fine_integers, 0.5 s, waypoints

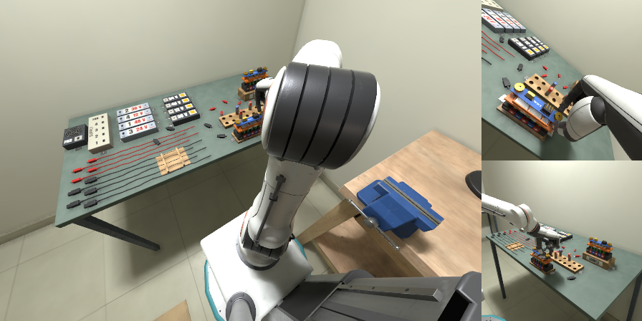R 489 -317 116, 8 0 -100, 100 1 8, 12, tips 21 43 177, 22 89 179, 10 63 99, -14 58 88, -31 58 80. Base. Camera 3 115 589, 50 -32 -80, -54 -84 0
48910,-31727,11647,21698,21920,770,1182,2059,4313,17671,2192,8920,17875,969,6329,9898,-1410,5801,8846,-3090,5781,7950,0,0,0

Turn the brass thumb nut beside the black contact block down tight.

48909,-31713,11663,21700,21914,768,0,440,5298,17670,3852,7905,17773,966,6318,9809,-1414,5798,8861,-3051,5785,7954,3,-1,-1
